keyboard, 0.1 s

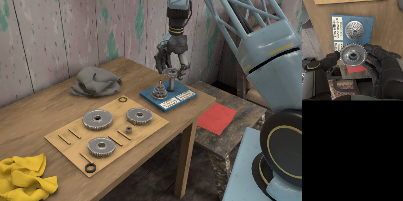R 121 596 1095, 0 100 0, -66 0 75, 76, tips 0 -48 176, 30 40 177, 0 52 178, -30 43 178. Camera 1483, 3 57 82, 100 -5 0

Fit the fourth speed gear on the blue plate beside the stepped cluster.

> d2 f2 w1 x15
